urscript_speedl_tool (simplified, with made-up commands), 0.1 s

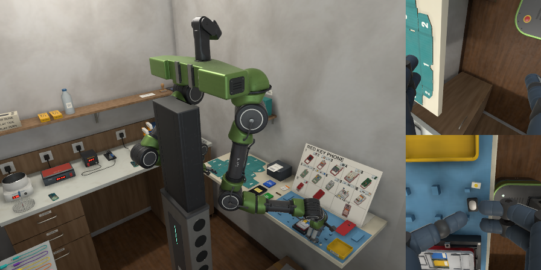R 475 1007 988, 4 100 4, -76 6 -64, 12, tips 0 -15 129, 12 14 130, -12 14 130. L -32 921 1381, 34 89 30, -66 45 -60, 126, tips 0 75 145, 12 -74 147, -12 -74 147. Base. Camera 1931, -2 41 91, 100 6 0

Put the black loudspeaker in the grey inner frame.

right: speedl(in_tool([0.000, 0.004, 0.050, -0.04, 0.06, -0.09]), a=5)
right: rq_move(231)
right: set_thumb([0.000, 0.000, 0.000])
right: set_index([0.000, 0.000, 0.000])
right: set_middle([0.000, 0.000, 0.000])
left: speedl(in_tool([0.000, 0.000, 0.000, 0.00, 0.00, 0.00]), a=5)
left: rq_move(0)
left: set_thumb([0.000, 0.000, 0.000])
left: set_index([0.000, 0.000, 0.000])
left: set_middle([0.000, 0.000, 0.000])
set_base([0.000, 0.000, 0.00])
